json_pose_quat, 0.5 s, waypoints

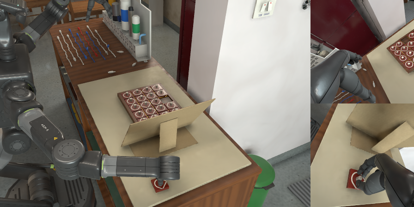R 459 -560 45, 0 0 -100, 35 94 0, 13, tips 15 34 124, 23 61 125, 6 62 124, -10 40 65, -21 39 59. L 468 185 414, 0 0 -100, -100 0 0, 96, tips 15 12 123, 21 -106 124, 4 -106 125, -13 -107 122, -28 -104 102. Base. Camera 163 -1155 926, 33 72 -61, 91 -41 1
{"right": {"position": [0.459, -0.560, 0.045], "rotation": [0.001, -0.176, -0.984, 0.002], "gripper": 0.013, "thumb": [0.015, 0.034, 0.124], "index": [0.023, 0.061, 0.125], "middle": [0.006, 0.062, 0.124], "ring": [-0.010, 0.040, 0.065], "little": [-0.021, 0.039, 0.059]}, "left": {"position": [0.468, 0.185, 0.414], "rotation": [0.001, 0.707, -0.707, -0.001], "gripper": 0.096, "thumb": [0.015, 0.012, 0.123], "index": [0.021, -0.106, 0.124], "middle": [0.004, -0.106, 0.125], "ring": [-0.013, -0.107, 0.122], "little": [-0.028, -0.104, 0.102]}, "base": [0.000, 0.000, 0.000]}

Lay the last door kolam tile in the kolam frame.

{"right": {"position": [0.460, -0.560, 0.041], "gripper": 0.000, "index": [0.024, 0.052, 0.126], "middle": [0.006, 0.054, 0.125], "ring": [-0.010, 0.040, 0.067]}, "base": [0.000, 0.000, 0.001]}
